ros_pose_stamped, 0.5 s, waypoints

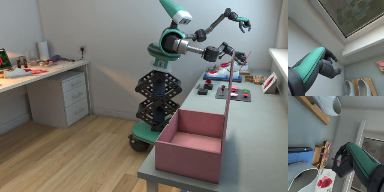R 657 -57 112, 38 -71 -60, 85 52 -7, 0, tips 18 36 106, 19 53 108, 7 45 63, -10 42 56, -22 42 51. L 699 126 365, 35 0 -94, -94 1 -35, 13, tips 15 -27 124, 15 -67 125, 6 -43 74, -10 -40 66, -21 -39 60. Base. Camera 51 -1978 519, -10 94 -34, 99 10 -2
right_pose: {position: {x: 0.6572, y: -0.0567, z: 0.1122}, orientation: {x: 0.425, y: 0.786, z: -0.245, w: 0.376}}
right_gripper: {position: 0.0000}
right_thumb: {thumb_x: 0.0177, thumb_y: 0.0356, thumb_z: 0.1058}
right_index: {index_x: 0.0195, index_y: 0.0528, index_z: 0.1079}
right_middle: {middle_x: 0.0065, middle_y: 0.0447, middle_z: 0.0628}
right_ring: {ring_x: -0.0105, ring_y: 0.0424, ring_z: 0.0559}
right_little: {little_x: -0.0220, little_y: 0.0419, little_z: 0.0511}
left_pose: {position: {x: 0.6992, y: 0.1256, z: 0.3654}, orientation: {x: -0.691, y: 0.701, z: -0.123, w: 0.127}}
left_gripper: {position: 0.0135}
left_thumb: {thumb_x: 0.0153, thumb_y: -0.0266, thumb_z: 0.1238}
left_index: {index_x: 0.0151, index_y: -0.0666, index_z: 0.1253}
left_middle: {middle_x: 0.0064, middle_y: -0.0434, middle_z: 0.0738}
left_ring: {ring_x: -0.0099, ring_y: -0.0400, ring_z: 0.0662}
left_little: {little_x: -0.0211, little_y: -0.0393, little_z: 0.0595}
base: {forward: 0.0000, left: 0.0000, turn_left: 0.000}

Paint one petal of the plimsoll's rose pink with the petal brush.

right_pose: {position: {x: 0.5729, y: -0.0087, z: 0.1091}, orientation: {x: 0.200, y: 0.800, z: -0.401, w: 0.398}}
right_thumb: {thumb_x: 0.0178, thumb_y: 0.0403, thumb_z: 0.1036}
right_index: {index_x: 0.0203, index_y: 0.0472, index_z: 0.1044}
right_middle: {middle_x: 0.0065, middle_y: 0.0448, middle_z: 0.0628}
right_ring: {ring_x: -0.0107, ring_y: 0.0426, ring_z: 0.0556}
right_little: {little_x: -0.0216, little_y: 0.0419, little_z: 0.0511}
left_pose: {position: {x: 0.6990, y: 0.1255, z: 0.3654}, orientation: {x: -0.691, y: 0.701, z: -0.123, w: 0.127}}
left_gripper: {position: 0.0137}
left_thumb: {thumb_x: 0.0153, thumb_y: -0.0267, thumb_z: 0.1238}
left_index: {index_x: 0.0148, index_y: -0.0668, index_z: 0.1257}
left_middle: {middle_x: 0.0064, middle_y: -0.0436, middle_z: 0.0732}
left_ring: {ring_x: -0.0099, ring_y: -0.0399, ring_z: 0.0662}
left_little: {little_x: -0.0216, little_y: -0.0393, little_z: 0.0594}
base: {forward: 0.0000, left: -0.0001, turn_left: 0.000}
